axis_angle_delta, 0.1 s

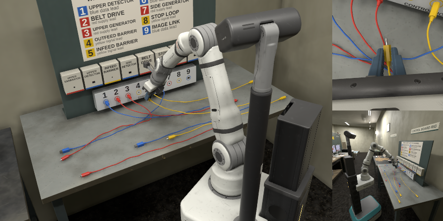R 601 -197 108, 50 -4 -86, -8 -100 0, 13. Base. Camera -336 871 936, 52 -66 -54, -81 -59 -6

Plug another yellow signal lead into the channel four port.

position: 2.4 -1.2 -0.5; rotation: 0.00 0.00 -1.00 9.5; gripper: 0.0
base: 0.0 0.0 0.0
